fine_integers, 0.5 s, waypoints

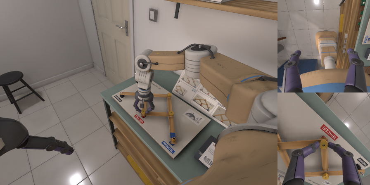R 434 -387 65, 0 0 -100, 78 62 0, 19, tips 0 -18 145, 0 17 146. L 284 48 350, -1 0 -100, 0 -100 0, 126, tips 0 75 146, 0 -74 147. Base. Head -40 42. Camera 82 -56 641, 57 -48 -67, -64 -77 0
43383,-38711,6477,13591,28288,-21,1913,0,-1840,14524,0,1733,14596,28390,4815,34971,-31380,-34,139,12610,0,7455,14602,0,-7401,14657,0,0,0,-6995,7348

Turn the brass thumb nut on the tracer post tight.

43381,-38777,6500,18108,25641,-1,247,0,460,13424,0,-1600,12793,28382,4819,34974,-31379,-34,146,12610,0,7456,14602,0,-7401,14657,-1,0,1,-6982,7349
